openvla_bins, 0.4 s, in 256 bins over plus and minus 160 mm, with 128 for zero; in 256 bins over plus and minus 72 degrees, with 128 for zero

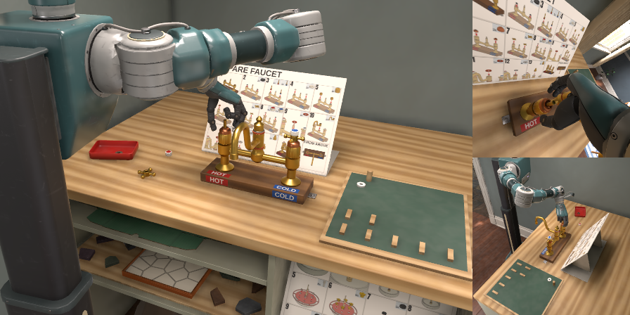R -32 -93 1267, -2 90 44, 93 -15 35, 50, tips 15 14 125, 24 80 126, 6 79 125, -10 41 66, -21 40 59. Base. Camera 1512, 2 -89 -45

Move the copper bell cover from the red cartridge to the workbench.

128 134 131 128 128 128 120 128 126 128 128 127 128 128 127 128 128 127 129 128 128 128 128 128 128
